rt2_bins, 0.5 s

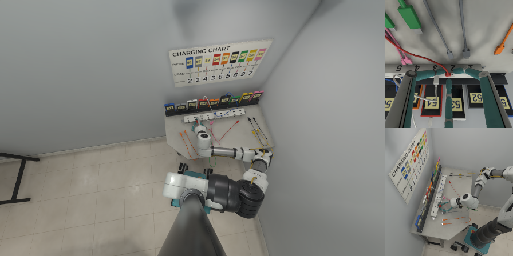R 489 60 42, 70 25 -67, 2 93 37, 25, tips 0 -19 199, 16 10 199, -16 9 199. Base. Camera 36 5 1080, 35 7 -93, 20 -98 0

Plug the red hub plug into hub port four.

0 128 128 129 131 120 128 220 128 128 128 128 128 128 128 128 128 128 128 128
